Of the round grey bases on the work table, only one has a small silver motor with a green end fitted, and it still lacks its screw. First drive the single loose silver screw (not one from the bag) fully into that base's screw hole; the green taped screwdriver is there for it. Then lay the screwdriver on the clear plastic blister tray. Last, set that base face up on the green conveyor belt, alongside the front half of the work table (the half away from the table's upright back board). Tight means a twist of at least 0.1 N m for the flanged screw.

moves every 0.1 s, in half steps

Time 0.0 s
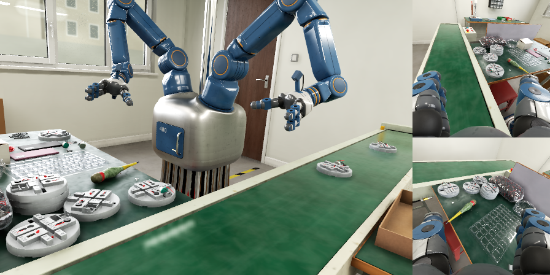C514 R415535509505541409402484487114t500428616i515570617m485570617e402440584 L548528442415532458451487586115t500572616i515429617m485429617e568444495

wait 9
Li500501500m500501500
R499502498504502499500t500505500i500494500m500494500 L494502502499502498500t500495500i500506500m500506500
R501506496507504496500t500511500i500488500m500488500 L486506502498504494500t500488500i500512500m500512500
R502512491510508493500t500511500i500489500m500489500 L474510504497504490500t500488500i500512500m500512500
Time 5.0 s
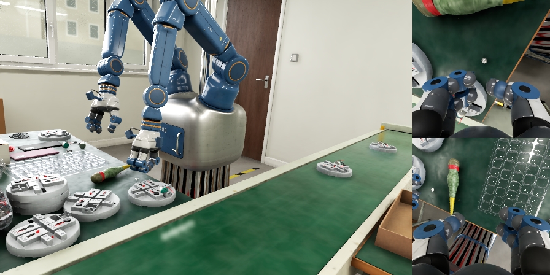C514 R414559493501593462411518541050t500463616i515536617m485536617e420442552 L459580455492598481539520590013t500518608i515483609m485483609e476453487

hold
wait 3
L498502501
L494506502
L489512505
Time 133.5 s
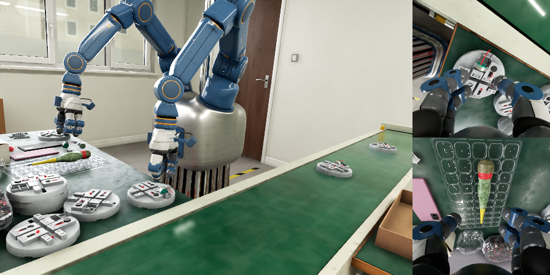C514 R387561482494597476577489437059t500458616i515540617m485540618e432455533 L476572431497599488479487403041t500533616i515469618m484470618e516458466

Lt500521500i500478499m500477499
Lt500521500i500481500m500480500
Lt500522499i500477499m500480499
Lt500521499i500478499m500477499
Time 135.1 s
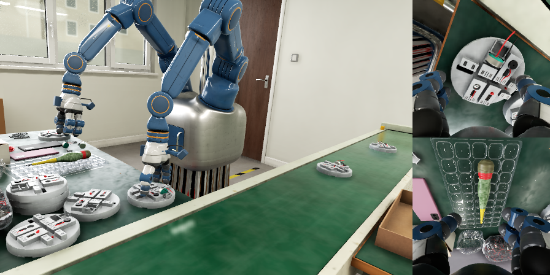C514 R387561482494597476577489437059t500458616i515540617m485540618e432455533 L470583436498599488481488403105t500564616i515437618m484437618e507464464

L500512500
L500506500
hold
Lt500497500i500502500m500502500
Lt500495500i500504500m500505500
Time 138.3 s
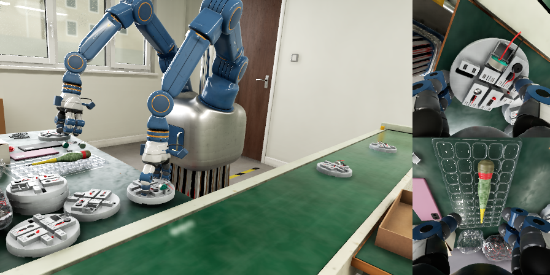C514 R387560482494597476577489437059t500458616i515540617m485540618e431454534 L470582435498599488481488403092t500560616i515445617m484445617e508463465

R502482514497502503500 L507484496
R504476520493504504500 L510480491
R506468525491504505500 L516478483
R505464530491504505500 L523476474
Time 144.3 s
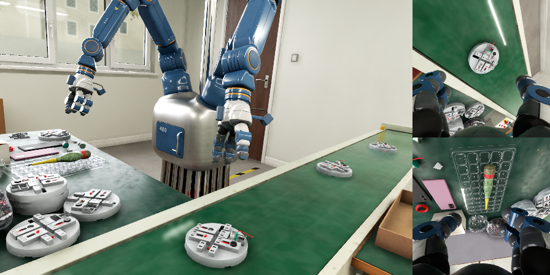C514 R389545495484591463574486434060t500458616i515540617m485540618e431435552 L519547403496592460523462410105t500565616i515437618m484437618e540444478

hold
hold
hold
hold
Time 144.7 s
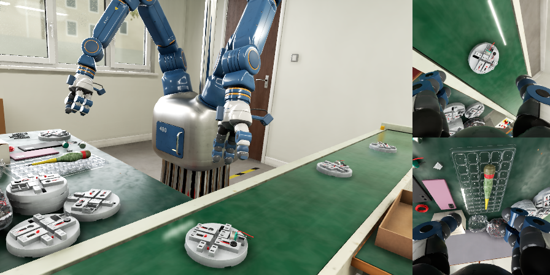C514 R389545495484591463574486434060t500458616i515540617m485540618e431435552 L519548403496592460523462410105t500565616i515437618m484437618e540444478

done
